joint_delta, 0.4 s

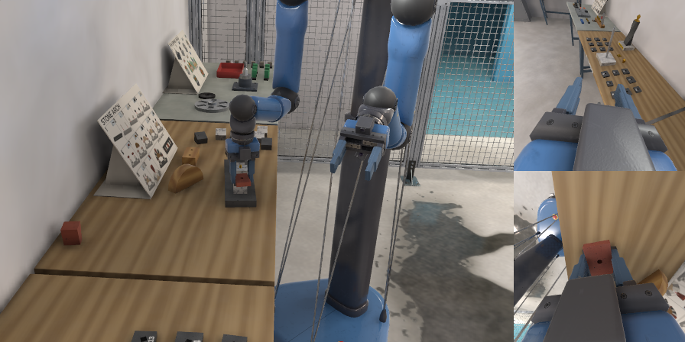R joints -22 -3 111 0 -108 -39, 386 -92 120, 0 1 -100, 87 -49 0, 43. L joints 22 -8 136 0 -60 0, 510 390 367, 86 35 -37, 38 -93 0, 62. Torso joints 832. Base. Camera 1286 937 796, -62 -66 -43, -74 67 3

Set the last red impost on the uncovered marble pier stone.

R555445608498443524491 L500501499499500501500 B500500500
